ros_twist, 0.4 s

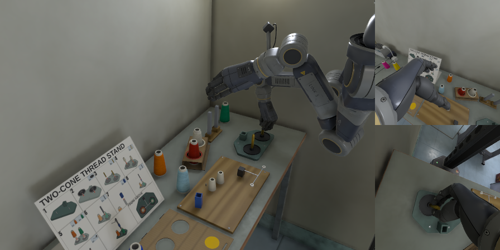R 471 -338 70, 35 -13 -93, -87 32 -37, 7, tips 15 35 124, 24 57 126, 6 57 126, -10 40 65, -21 39 58. L 452 119 452, 44 -41 -80, -73 -69 -4, 96, tips 15 12 123, 21 -106 124, 4 -106 125, -13 -107 122, -28 -104 102. Base. Camera 78 919 865, 47 -71 -53, -84 -54 -2

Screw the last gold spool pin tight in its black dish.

right_twist: {linear: {x: 0.001, y: 0.001, z: -0.001}, angular: {x: 0.00, y: -0.01, z: -1.30}}
right_gripper: {position: 0.000}
right_thumb: {thumb_x: 0.001, thumb_y: 0.011, thumb_z: -0.003}
right_index: {index_x: -0.001, index_y: -0.003, index_z: -0.002}
right_middle: {middle_x: 0.000, middle_y: -0.003, middle_z: -0.002}
right_ring: {ring_x: 0.000, ring_y: 0.000, ring_z: -0.007}
right_little: {little_x: 0.000, little_y: 0.003, little_z: -0.007}
left_twist: {linear: {x: 0.000, y: 0.000, z: 0.000}, angular: {x: 0.00, y: 0.00, z: 0.00}}
left_gripper: {position: 0.096}
left_thumb: {thumb_x: 0.000, thumb_y: 0.000, thumb_z: 0.000}
left_index: {index_x: 0.000, index_y: 0.000, index_z: 0.000}
left_middle: {middle_x: 0.000, middle_y: 0.000, middle_z: 0.000}
left_ring: {ring_x: 0.000, ring_y: 0.000, ring_z: 0.000}
left_little: {little_x: 0.000, little_y: 0.000, little_z: 0.000}
cmd_vel: {linear: {x: 0.000, y: 0.000}, angular: {z: 0.000}}
